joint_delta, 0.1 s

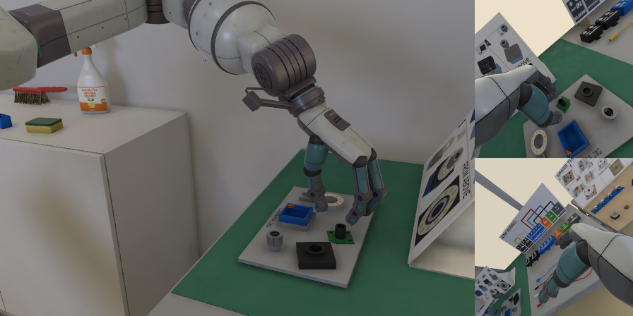R joints 82 29 -16 121 70 -86 94, 701 -41 281, -9 93 -36, 93 -5 -36, 119, tips 21 -14 152, 30 130 154, 6 130 155. L joints 85 110 -62 116 76 -42 35, 549 658 59, 0 1 -100, -97 -26 0, 37, tips 21 -29 153, 33 -87 155, 9 -87 155. Torso joints 290. Camera 942 123 406, -72 59 -37, 64 76 -4

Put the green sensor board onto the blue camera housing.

L498494504505468483553499t500500500i500499500m500500500
